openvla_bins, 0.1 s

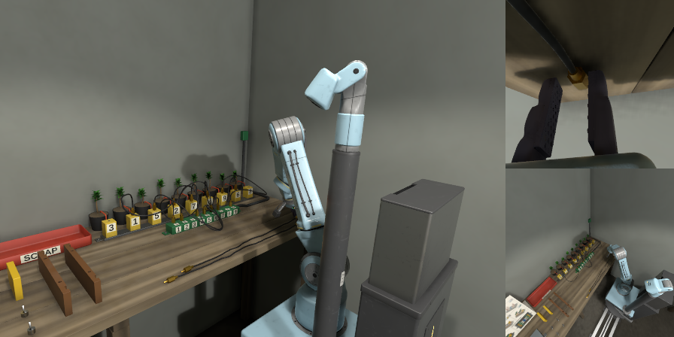R 188 200 1329, 29 77 57, -76 -19 63, 24. Base. Camera 510, 5 -97 -23

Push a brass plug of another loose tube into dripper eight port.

128 129 128 128 128 128 86 128 128 128
